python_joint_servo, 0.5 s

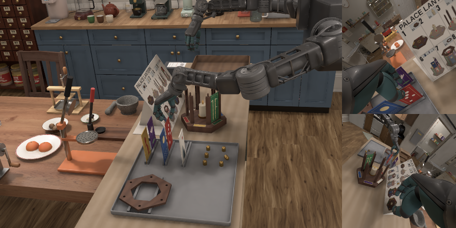R joints 70 68 -68 79 -68 69 124, 575 -410 296, 0 0 -100, 50 87 0, 28, tips 15 26 124, 24 68 125, 6 69 125, -10 41 66. L joints 74 29 -89 75 52 -56 51, 674 124 170, -6 1 -100, -99 10 6, 19, tips 15 -30 124, 21 -64 125, 4 -64 125, -13 -65 122. Torso joints 513. Base. Camera 435 1578 988, 13 -87 -48, -99 -11 -7
right.servo_j([1.217, 1.185, -1.189, 1.384, -1.192, 1.198, 2.170])
right.gripper.move(0.028)
right.move_thumb(0.015, 0.026, 0.124)
right.move_index(0.024, 0.068, 0.125)
right.move_middle(0.006, 0.069, 0.125)
right.move_ring(-0.010, 0.041, 0.066)
left.servo_j([1.288, 0.506, -1.562, 1.307, 0.911, -0.975, 0.892])
left.gripper.move(0.019)
left.move_thumb(0.015, -0.030, 0.124)
left.move_index(0.021, -0.064, 0.125)
left.move_middle(0.004, -0.064, 0.125)
left.move_ring(-0.013, -0.065, 0.122)
torso.move(0.513)
base.move(0.000, 0.000, 0.000)

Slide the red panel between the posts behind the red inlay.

right.gripper.move(0.027)
right.move_thumb(0.015, 0.025, 0.124)
right.move_middle(0.006, 0.068, 0.124)
right.move_ring(-0.010, 0.040, 0.065)
left.servo_j([1.239, 0.488, -1.569, 1.266, 0.873, -0.927, 0.903])
left.gripper.move(0.012)
left.move_thumb(0.015, -0.034, 0.124)
left.move_index(0.021, -0.060, 0.125)
left.move_middle(0.004, -0.059, 0.125)
left.move_ring(-0.013, -0.060, 0.122)
